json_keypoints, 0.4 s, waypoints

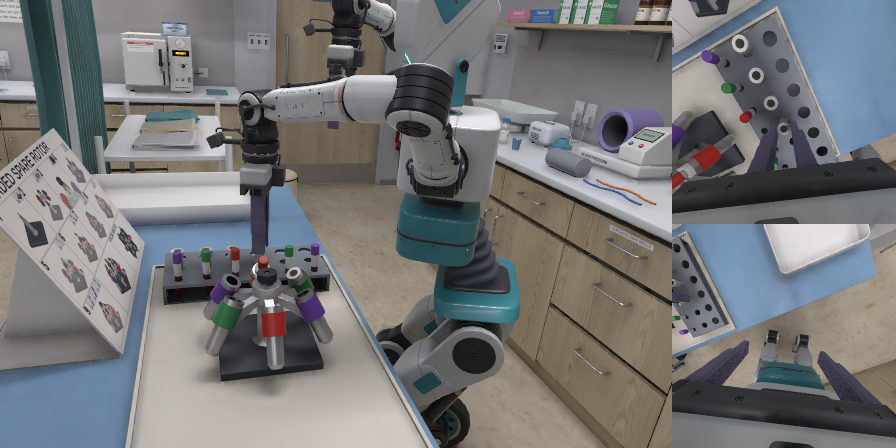R 299 57 281, 0 0 -100, 0 -100 0, 128. L 359 404 88, 0 0 -100, 21 -98 0, 24. Base. Camera 13 1221 486, 22 -90 -37, -96 -26 6
{"right": {"points": [299.1, 57.3, 400.9, 299.1, 131.4, 281.0, 299.1, -16.6, 280.9]}, "left": {"points": [359.0, 404.0, 207.8, 363.4, 382.2, 87.8, 354.0, 425.5, 87.8]}, "base": [0.0, 0.0, 0.000]}

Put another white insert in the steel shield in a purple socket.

{"left": {"points": [359.0, 403.9, 214.8, 360.8, 394.1, 94.8, 356.6, 413.6, 94.8]}}
